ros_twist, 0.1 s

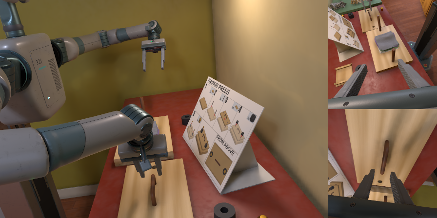R 475 -286 97, 0 47 -88, -100 1 0, 43. L 509 372 284, -12 -69 -72, -98 17 0, 85. Base. Camera 557 -965 565, -2 93 -36, 99 -3 -14

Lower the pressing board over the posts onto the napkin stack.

right_twist: {linear: {x: 0.009, y: -0.003, z: -0.059}, angular: {x: 0.00, y: 0.00, z: 0.00}}
right_gripper: {position: 0.039}
left_twist: {linear: {x: 0.000, y: 0.000, z: 0.000}, angular: {x: 0.00, y: 0.00, z: 0.00}}
left_gripper: {position: 0.085}
cmd_vel: {linear: {x: 0.000, y: 0.000}, angular: {z: 0.00}}
